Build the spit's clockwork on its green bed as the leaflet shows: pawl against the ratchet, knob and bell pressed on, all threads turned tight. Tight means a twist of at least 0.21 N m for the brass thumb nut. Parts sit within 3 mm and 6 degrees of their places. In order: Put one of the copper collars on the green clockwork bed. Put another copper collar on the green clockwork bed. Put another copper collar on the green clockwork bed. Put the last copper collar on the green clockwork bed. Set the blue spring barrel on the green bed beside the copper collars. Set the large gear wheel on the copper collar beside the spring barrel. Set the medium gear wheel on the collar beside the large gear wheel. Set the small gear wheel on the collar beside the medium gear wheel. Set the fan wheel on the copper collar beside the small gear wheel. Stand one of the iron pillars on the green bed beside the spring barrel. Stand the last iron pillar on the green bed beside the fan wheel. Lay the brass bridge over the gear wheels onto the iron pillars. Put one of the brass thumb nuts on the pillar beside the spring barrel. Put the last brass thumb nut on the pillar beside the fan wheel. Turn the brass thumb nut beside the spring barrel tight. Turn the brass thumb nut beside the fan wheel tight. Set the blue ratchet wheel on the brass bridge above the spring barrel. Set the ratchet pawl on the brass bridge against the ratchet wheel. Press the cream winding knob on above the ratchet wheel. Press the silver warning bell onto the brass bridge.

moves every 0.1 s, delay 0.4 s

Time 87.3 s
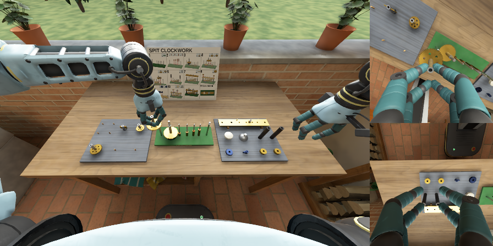C552 R602585306500600500400500501029t519478631i519522631m481522631r481478631e625535234 L473589325499600500589501546006t519509631i519487631m481494630r481505630e404526289 E500552

L519521504
L508525502
L502522500
L500514500
L499507499
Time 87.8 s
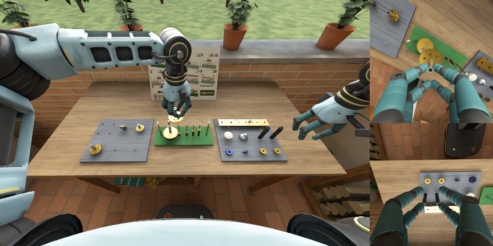C552 R601585306500600500400500501029t519478631i519522631m481522631r481478631e625535233 L494585330499600499587501549006t519509631i519487631m481494630r481505630e424524297 E500552

hold
hold
hold
hold
hold
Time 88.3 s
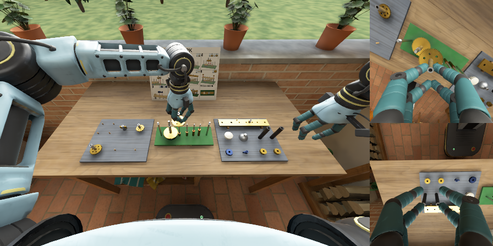C552 R601585306500600500400500501029t519478631i519522631m481522631r481478631e625535233 L496593331500600500587500549006t519509631i519487631m481494630r481505630e427527299 E500552

hold
hold
L498499499
hold
hold
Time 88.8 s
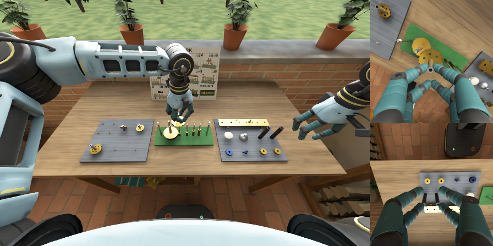C552 R601585306500600500400500501029t519478631i519522631m481522631r481478631e625535233 L496593331500600500587500549006t519509631i519487631m481494630r481505630e426528299 E500552

hold
hold
hold
hold
hold
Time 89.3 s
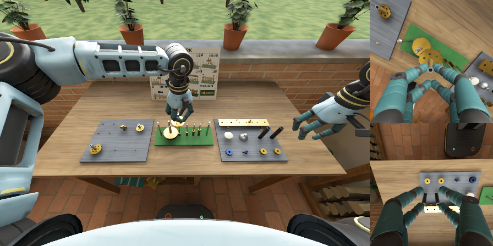C552 R601585306500600500400500501029t519478631i519522631m481522631r481478631e625535233 L495593331500600500587500549006t519509631i519487631m481494630r481505630e426528299 E500552

L500500499
L500501499
L500504499
L500507499
L500509499
L499508499
L499506499
hold
L499501499
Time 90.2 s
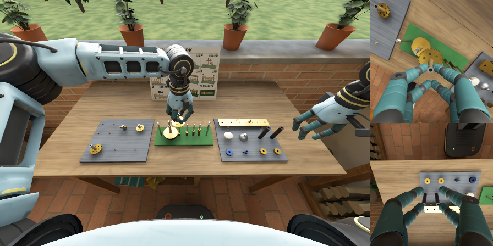C552 R601585306500600500400500501029t519478631i519522631m481522631r481478631e625535233 L496594331500600500587500549006t519509631i519487631m481494630r481505630e426528300 E500552

hold
hold
hold
L499508499e502501501
L499517499e503504502
